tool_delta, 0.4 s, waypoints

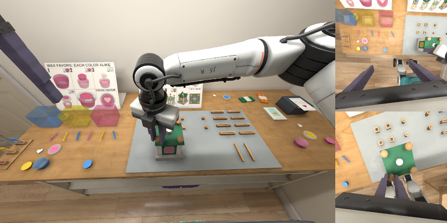R -36 367 217, 0 100 0, 92 0 -39, 24. L -300 141 169, 0 100 0, 98 0 22, 128. Base. Camera 544, 0 72 70, 100 0 0

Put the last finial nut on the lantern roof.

R501501506500500500490 L500500500 B500500500
